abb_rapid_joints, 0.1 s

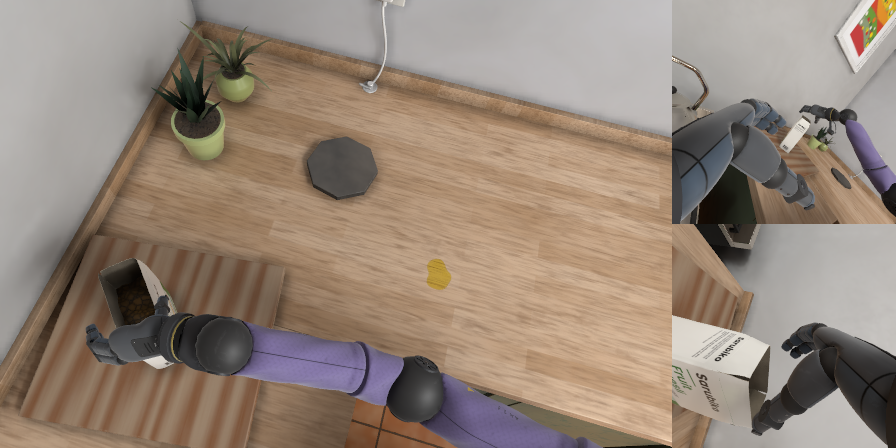R joints 87 17 -34 46 30 -53 -54, 796 -304 268, 65 -53 -55, 66 75 6, 83, tips 18 -12 104, 26 92 107, 7 92 107. L joints 39 28 -14 122 71 -56 66, 485 96 262, -6 -98 -18, -99 8 -12, 83, tips 17 11 104, 26 -92 107, 7 -92 107. Torso joints 363. Camera 481 -194 1015, 8 -42 -90, -96 -27 5
T_ROB_R: MoveAbsJ [86.8,16.5,-34.0,45.9,29.7,-52.9,-53.8], vmax, fine, tool0;
T_ROB_R: g_MoveTo 82.6;
T_ROB_R: Set_thumb [17.8,-12.3,103.7];
T_ROB_R: Set_index [26.3,91.6,106.7];
T_ROB_R: Set_middle [7.2,91.6,106.7];
T_ROB_L: MoveAbsJ [38.7,27.6,-13.7,121.6,71.0,-55.6,66.2], vmax, fine, tool0;
T_ROB_L: g_MoveTo 82.6;
T_ROB_L: Set_thumb [16.8,10.8,104.2];
T_ROB_L: Set_index [26.3,-91.7,106.6];
T_ROB_L: Set_middle [7.2,-91.7,106.6];
Set_torso [363.4];

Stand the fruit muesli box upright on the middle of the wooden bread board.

T_ROB_R: MoveAbsJ [84.9,17.8,-34.5,58.5,26.7,-61.7,-46.9], vmax, fine, tool0;
T_ROB_R: Set_thumb [17.8,-11.8,104.2];
